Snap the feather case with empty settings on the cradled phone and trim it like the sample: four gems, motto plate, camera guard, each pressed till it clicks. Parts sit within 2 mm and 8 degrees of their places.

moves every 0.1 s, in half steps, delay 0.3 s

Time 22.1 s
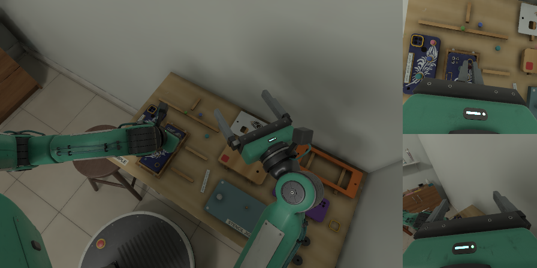C566 R524615318458507591591504541110e506655198 L478690332529585545584500445010e371659304

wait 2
L504502505
L508506513
L509508516
L508506513
L504506508
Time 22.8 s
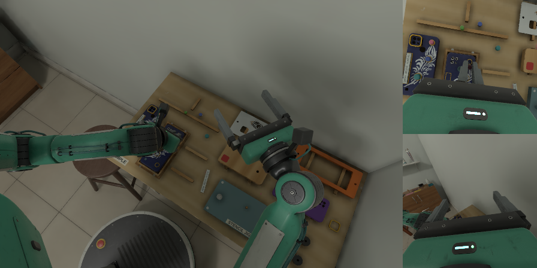C566 R524615318458507591591504541110e506655198 L479691334529585545584500445010e372659305

L501508503
L500508500
L499508497
hold
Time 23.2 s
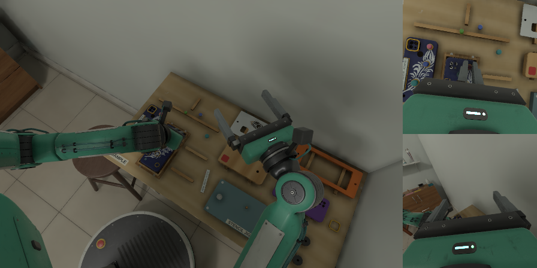C566 R524615318458507591591504541110e506655198 L480693336529585544584500445010e373659306

hold
L499500497500500500508
hold
hold
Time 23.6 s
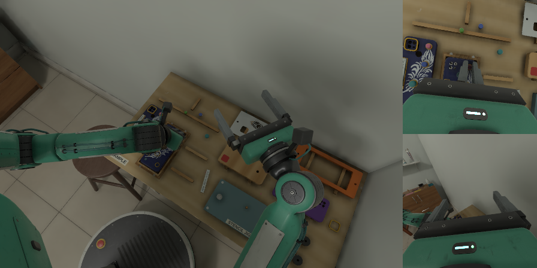C566 R524615318458507591591504541110e506655198 L480694336529585545584500445010e372659306

hold
L498496499499500502500
L499490497491500506500e515502503
L501484498483500510500e529502510
L502484501476500515500e540502520
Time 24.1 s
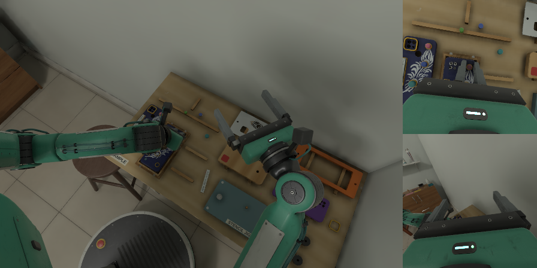C566 R524615318458507591591504541110e506655198 L480694336529585544584500445018e373659306

L502488501473500518500e545502523
L500492500482500512500
hold
hold
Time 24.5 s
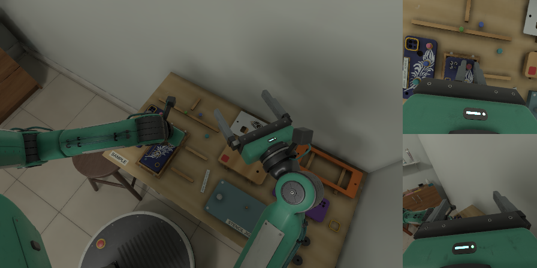C566 R524615318458507591591504541110e506655197 L481692336521592532584500445018e380659309

hold
L498502496490500508482
L496504495478500514500
L497504493476500515500
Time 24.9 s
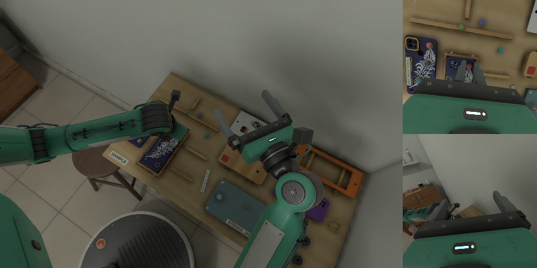C566 R524615318458507591591504541110e506655197 L481691336518595527584500445018e381659309

L496502492476502515500
L495502489474502517500
L494502491477500516500e538502504
L497510493486500510500
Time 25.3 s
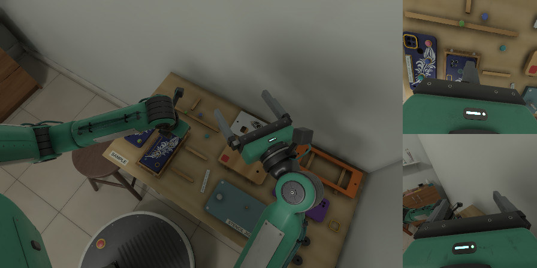C566 R524615318458507591591504541110e506655197 L480693336509599513584500445000e387659312

L498518496
L498526499
L498538499
L498538499
